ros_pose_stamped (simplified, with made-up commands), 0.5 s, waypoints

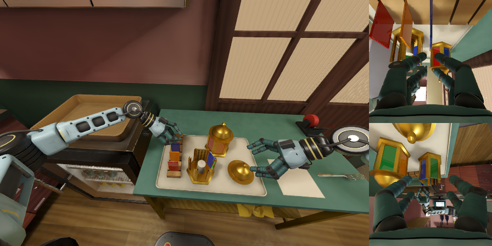R 375 -222 1016, 11 70 -71, -99 16 0, 69, tips 19 -43 131, 19 43 131, -19 43 131, -19 -43 131. L 488 73 972, 3 -72 -69, 100 4 0, 13, tips 19 15 131, 19 -15 131, -19 -14 131, -19 15 131. Base. Camera 135 6 1410, 71 6 -70, 8 -100 0
right_pose: {position: {x: 0.3753, y: -0.2217, z: 1.0162}, orientation: {x: -0.599, y: 0.704, z: 0.248, w: 0.292}}
right_gripper: {position: 0.0695}
right_thumb: {thumb_x: 0.0188, thumb_y: -0.0427, thumb_z: 0.1307}
right_index: {index_x: 0.0186, index_y: 0.0430, index_z: 0.1312}
right_middle: {middle_x: -0.0186, middle_y: 0.0428, middle_z: 0.1306}
right_ring: {ring_x: -0.0186, ring_y: -0.0427, ring_z: 0.1311}
left_pose: {position: {x: 0.4880, y: 0.0727, z: 0.9715}, orientation: {x: 0.637, y: 0.663, z: -0.272, w: 0.282}}
left_gripper: {position: 0.0134}
left_thumb: {thumb_x: 0.0186, thumb_y: 0.0148, thumb_z: 0.1305}
left_index: {index_x: 0.0186, index_y: -0.0148, index_z: 0.1308}
left_middle: {middle_x: -0.0186, middle_y: -0.0145, middle_z: 0.1312}
left_ring: {ring_x: -0.0186, ring_y: 0.0148, ring_z: 0.1314}
base: {forward: 0.0000, left: 0.0000, turn_left: 0.000}

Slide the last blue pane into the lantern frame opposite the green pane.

right_pose: {position: {x: 0.3750, y: -0.2221, z: 1.0162}, orientation: {x: -0.599, y: 0.703, z: 0.248, w: 0.292}}
right_gripper: {position: 0.0696}
right_thumb: {thumb_x: 0.0187, thumb_y: -0.0429, thumb_z: 0.1307}
right_index: {index_x: 0.0186, index_y: 0.0435, index_z: 0.1311}
right_middle: {middle_x: -0.0186, middle_y: 0.0433, middle_z: 0.1305}
right_ring: {ring_x: -0.0186, ring_y: -0.0429, ring_z: 0.1308}
left_pose: {position: {x: 0.4881, y: 0.0722, z: 0.9533}, orientation: {x: 0.641, y: 0.661, z: -0.272, w: 0.280}}
left_gripper: {position: 0.0140}
left_index: {index_x: 0.0186, index_y: -0.0150, index_z: 0.1309}
left_middle: {middle_x: -0.0186, middle_y: -0.0147, middle_z: 0.1312}
